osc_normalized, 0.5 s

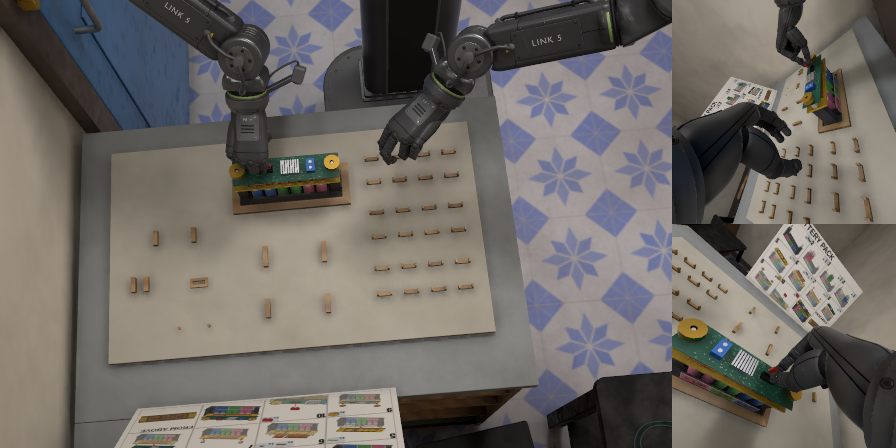R 428 -303 132, 5 -2 -100, 99 -11 6, 0, tips 14 31 105, 14 43 105, 5 38 53, -9 36 47, -18 35 43. L 424 -78 142, 19 -11 -98, -52 83 -20, 33, tips 13 -17 105, 20 -63 105, 5 -62 106, -8 -34 55, -18 -33 50. Base. Camera 961 -153 1364, -32 -3 -95, 7 100 -6

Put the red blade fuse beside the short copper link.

[0.000, -0.004, -0.046, 0.000, 0.000, 0.000, 0.99, -0.009, -0.002, -0.004, 0.000, 0.000, 0.000, 0.000, 0.000, 0.000, 0.000, 0.000, 0.000, 0.000, 0.000, 0.000, 0.000, 0.000, 0.000, 0.000, 0.000, 0.000, 0.18, 0.000, 0.000, 0.000, 0.000, 0.000, 0.000, 0.000, 0.000, 0.000, 0.000, 0.000, 0.000, 0.000, 0.000, 0.000, 0.000, 0.000, 0.000]
